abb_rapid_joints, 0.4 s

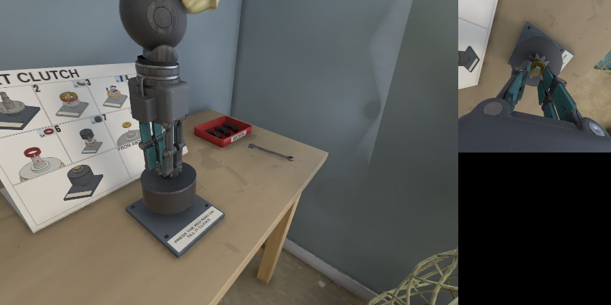R joints 131 20 16 87 -34 -51 -38, 843 -283 149, 0 -1 -100, -83 55 0, 25. Torso joints 669. Camera 804 76 375, -20 -84 -50, -98 18 10
MoveAbsJ [130.8,19.7,16.2,87.3,-33.7,-50.6,-37.6], vmax, fine, tool0;
g_MoveTo 25.2;
Set_torso [668.7];

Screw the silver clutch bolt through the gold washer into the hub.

MoveAbsJ [128.5,27.8,26.4,89.4,-47.9,-55.6,-83.3], vmax, fine, tool0;
Set_torso [667.8];
